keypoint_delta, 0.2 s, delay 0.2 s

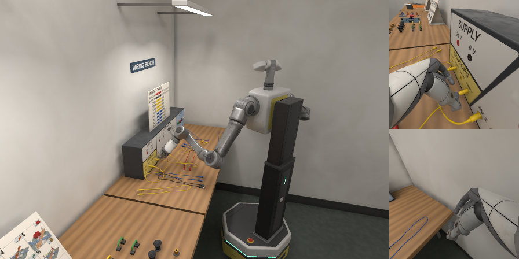R 501 749 2229, -59 80 -9, -15 0 99, 12, tips 16 31 123, 18 71 124, 7 47 80, -11 43 71. L -227 837 1571, -50 80 32, 32 -17 93, 12, tips 16 -31 122, 18 -71 123, 7 -48 75, -11 -45 67. Base. Camera 932, 1 37 93, 100 -2 0

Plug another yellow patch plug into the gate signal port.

R500500500501500495500500504t500500500i500500500m500500500r500500500 L540479463554501536536500557t500500500i500500500m500501504r500501504 B500500500
